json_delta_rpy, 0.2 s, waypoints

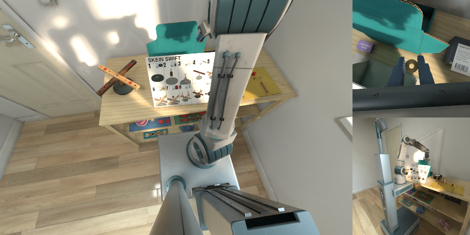R 609 -67 295, 51 24 -83, 44 -90 1, 21. Base. Head -7 65. Camera -16 143 686, 41 -5 -91, -12 -99 0

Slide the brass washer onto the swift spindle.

{"arm": {"position": {"x": -1.4, "y": 70.7, "z": 10.0}, "rotation": {"roll": 0.3, "pitch": -0.1, "yaw": 7.1}, "grip": 0.00}}
